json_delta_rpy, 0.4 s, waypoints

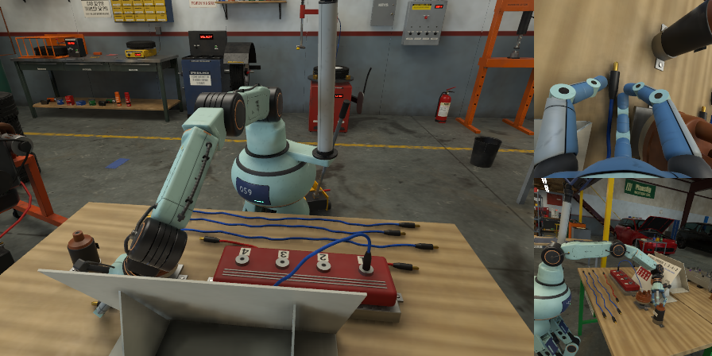R 645 45 27, 6 -65 -76, -97 -21 11, 20, tips 0 -34 147, 9 5 146, -8 5 147. Base. Camera 900 594 555, -76 -48 -44, -53 85 -1

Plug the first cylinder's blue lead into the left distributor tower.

{"arm": {"position": {"x": -1.1, "y": -0.4, "z": -11.3}, "rotation": {"roll": 0.1, "pitch": 0.1, "yaw": -0.3}, "thumb": {"thumb_x": 0.0, "thumb_y": -0.4, "thumb_z": -0.1}, "index": {"index_x": 0.2, "index_y": 0.1, "index_z": 0.8}, "middle": {"middle_x": -1.6, "middle_y": -0.7, "middle_z": -0.2}}, "base": {"forward": -0.1, "left": 0.1, "turn_left": 0.0}}
